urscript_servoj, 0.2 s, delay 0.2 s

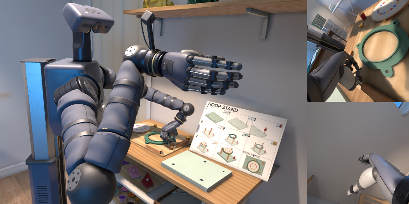R joints 34 66 14 142 14 -108 135, 428 -469 555, 99 -13 0, -13 -99 -7, 96, tips 15 -12 123, 21 106 124, 4 106 125, -13 107 122, -28 104 102. L joints 62 42 -79 78 95 -106 -150, 457 266 33, 1 -13 -99, 100 -8 2, 0, tips 17 -36 106, 19 -53 107, 7 -45 65, -10 -42 58, -21 -41 53. Torso joints 716. Base. Camera 227 -932 600, 11 96 -26, 99 -10 4
servoj([0.5869, 1.1468, 0.2482, 2.4706, 0.2511, -1.8864, 2.3584]) # right
rq_move(0) # right
set_thumb([0.015, -0.012, 0.123]) # right
set_index([0.021, 0.106, 0.124]) # right
set_middle([0.004, 0.106, 0.125]) # right
set_ring([-0.013, 0.107, 0.122]) # right
set_little([-0.028, 0.104, 0.102]) # right
servoj([1.0865, 0.7277, -1.3745, 1.3566, 1.6664, -1.8476, -2.6222]) # left
rq_move(255) # left
set_thumb([0.017, -0.036, 0.106]) # left
set_index([0.019, -0.053, 0.107]) # left
set_middle([0.007, -0.045, 0.065]) # left
set_ring([-0.010, -0.042, 0.058]) # left
set_little([-0.021, -0.041, 0.053]) # left
set_torso([0.716])
set_base([0.000, 0.000, 0.0000])

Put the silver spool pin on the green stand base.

servoj([1.1363, 0.6961, -1.4028, 1.5302, 1.4850, -1.7847, -2.6488]) # left
set_thumb([0.018, -0.039, 0.104]) # left
set_index([0.019, -0.050, 0.106]) # left
set_ring([-0.010, -0.042, 0.057]) # left
set_base([0.000, 0.000, -0.0004])
